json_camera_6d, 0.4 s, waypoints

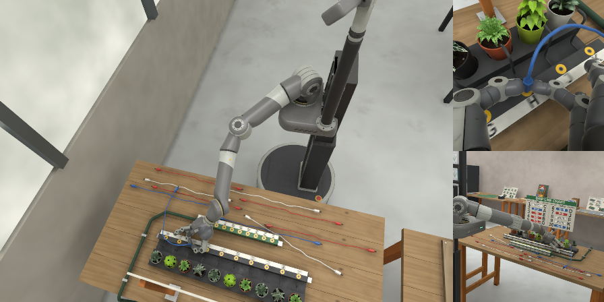R -179 475 1473, -52 76 38, -62 -64 44, 7, tips 0 -18 157, 30 95 177, 0 13 159, -30 94 176. Base. Camera 1547, -9 -50 -86
{"arm": {"position": [-0.179, 0.475, 1.473], "rotation": [-0.584, 0.009, -0.812, -0.624, -0.644, 0.442], "gripper": 0.007, "thumb": [0.000, -0.018, 0.157], "index": [0.030, 0.095, 0.177], "middle": [0.000, 0.013, 0.159], "ring": [-0.030, 0.094, 0.176]}, "base": [0.000, 0.000, 0.000]}

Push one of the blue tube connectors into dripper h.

{"arm": {"position": [-0.177, 0.481, 1.482], "rotation": [-0.584, 0.010, -0.812, -0.624, -0.645, 0.441], "gripper": 0.000, "thumb": [0.000, -0.003, 0.148], "index": [0.030, 0.095, 0.176], "middle": [0.000, -0.012, 0.143], "ring": [-0.030, 0.095, 0.176]}, "base": [0.000, 0.000, 0.000]}
